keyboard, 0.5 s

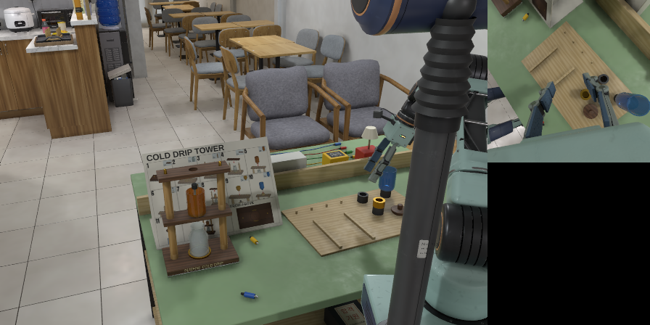R 399 618 1270, -44 90 3, 8 0 100, 68. Base. Camera 805, -1 41 91, 100 2 0

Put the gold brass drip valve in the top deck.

> d63 f66 w27 e3
